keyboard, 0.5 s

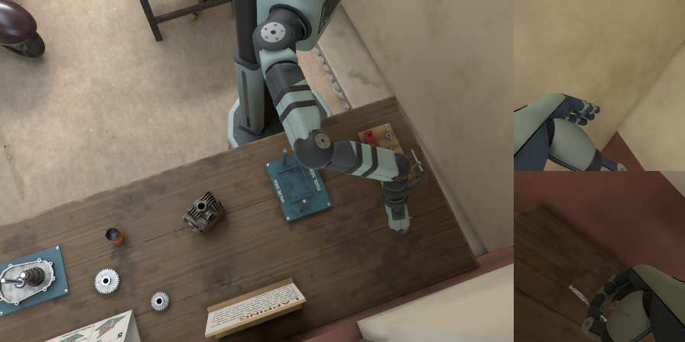R 384 1267 252, 15 98 9, 14 7 -99, 0, tips 15 31 90, 16 43 92, 6 38 52, -8 36 47. L 495 781 744, 23 15 -96, -97 -1 -24, 81, tips 13 10 103, 18 -89 104, 3 -89 105, -11 -90 102. Base. Camera 1335, -2 95 31, 100 2 0

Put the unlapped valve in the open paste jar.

R> a5 r10 w22 i3 q11 l6
